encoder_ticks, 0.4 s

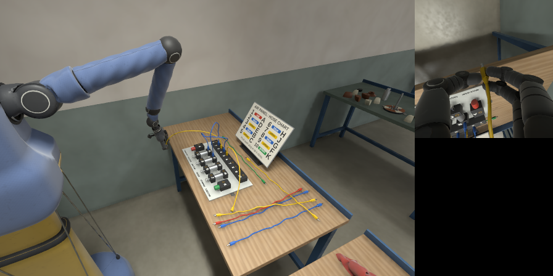R joints -12 106 -47 119 -24 -29 123, 373 -751 934, 19 -28 -94, 93 -25 26, 3, tips 0 -15 159, 15 13 162, -15 8 160. Torso joints 924. Base. Camera -889 -530 1847, 75 -33 -57, -42 -91 -2
1915,3250,1516,3407,1771,1713,3448,3,0,-15,159,15,13,162,-15,8,160,924,0,0,2048

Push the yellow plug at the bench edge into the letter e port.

1924,3389,1381,3488,1901,1703,3382,0,0,-13,159,15,9,160,-15,8,159,925,0,0,2048
